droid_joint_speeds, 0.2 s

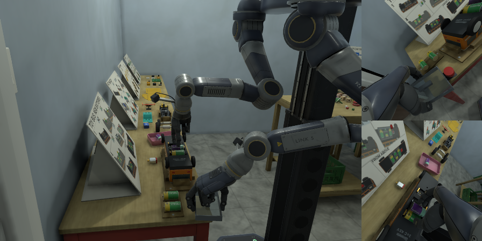R joints 91 -43 -94 91 -61 -93 90, 379 -57 116, 0 31 -95, 0 -95 -31, 38, tips 15 19 125, 24 72 125, 6 72 125, -10 40 66, -22 39 59. L joints -55 -44 35 108 14 -35 17, 324 243 46, 0 0 -100, -98 18 0, 68, tips 16 -6 124, 23 -89 126, 7 -89 125, -10 -43 56, -22 -42 51. Torso joints 720. Base. Camera 496 844 530, -13 -93 -34, -99 13 2

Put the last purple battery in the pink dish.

[-0.02, 0.08, 0.15, 0.00, 0.20, 0.14, -0.05, 0.64, 0.000, 0.011, 0.000, 0.000, 0.007, 0.000, 0.000, 0.007, 0.002, 0.001, 0.000, 0.009, 0.000, 0.000, 0.000, 0.00, 0.00, 0.00, 0.00, 0.00, 0.00, 0.00, 0.45, 0.000, 0.000, 0.000, 0.000, 0.000, 0.000, 0.000, 0.000, 0.000, 0.000, 0.000, 0.000, 0.000, 0.000, 0.000, 0.000, 0.000, 0.000, 0.00]
